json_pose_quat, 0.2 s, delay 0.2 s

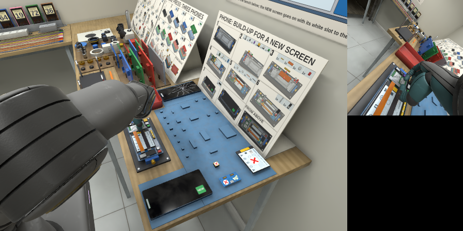R 362 270 38, 1 -1 -100, 8 100 -1, 5, tips 14 27 90, 15 52 92, 5 36 62. Base. Camera 302 -228 508, 26 70 -66, 92 -38 -5
{"arm": {"position": [0.362, 0.270, 0.038], "rotation": [0.007, 0.039, 0.999, -0.003], "gripper": 0.005, "thumb": [0.014, 0.027, 0.090], "index": [0.015, 0.052, 0.092], "middle": [0.005, 0.036, 0.062]}, "base": [0.000, 0.000, 0.000]}

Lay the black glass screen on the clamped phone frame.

{"arm": {"position": [0.365, 0.269, 0.043], "rotation": [0.001, 0.039, 0.999, -0.002], "gripper": 0.006, "thumb": [0.014, 0.024, 0.090], "index": [0.015, 0.055, 0.092], "middle": [0.005, 0.036, 0.061]}}
